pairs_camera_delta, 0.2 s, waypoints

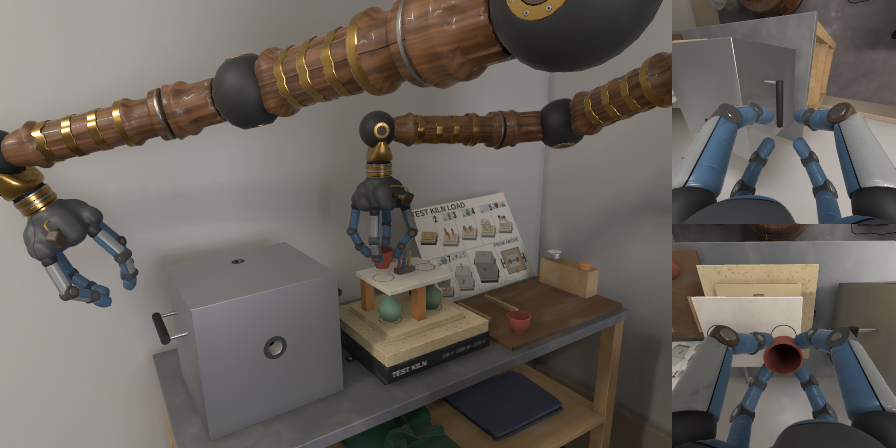R 108 64 1079, 6 96 26, -95 -2 31, 47, tips 0 -34 178, 33 0 177, 0 32 178, -33 0 177. L -407 113 838, 45 78 44, -18 56 -81, 47, tips 0 34 179, 34 0 178, 0 -34 178, -34 0 178. Base. Camera 600, -5 -97 -26

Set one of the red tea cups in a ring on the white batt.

R: position x=+2 y=+13 z=+5 rotation rx=+0.1 ry=-0.1 rz=+0.4 grip=-15 thumb thumb_x=+0 thumb_y=+12 thumb_z=-5 index index_x=-18 index_y=+0 index_z=-8 middle middle_x=+0 middle_y=-18 middle_z=-8 ring ring_x=+18 ring_y=+0 ring_z=-8 | L: position x=+0 y=-1 z=+0 rotation rx=-0.1 ry=+0.0 rz=+0.1 grip=+1 index index_x=+0 index_y=+0 index_z=+0 middle middle_x=+0 middle_y=+0 middle_z=+0 ring ring_x=+0 ring_y=+0 ring_z=+0 | base forward=+0 left=+0 turn_left=+0.0
